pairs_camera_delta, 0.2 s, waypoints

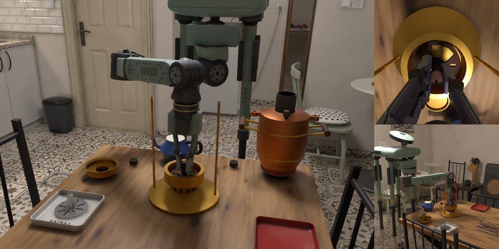R -8 107 910, -2 96 29, -98 -8 20, 15. Base. Camera 522, 1 -94 -35

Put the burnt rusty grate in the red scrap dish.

position x=+0 y=-10 z=-4 grip=-7 | base forward=+0 left=+0 turn_left=+0.0
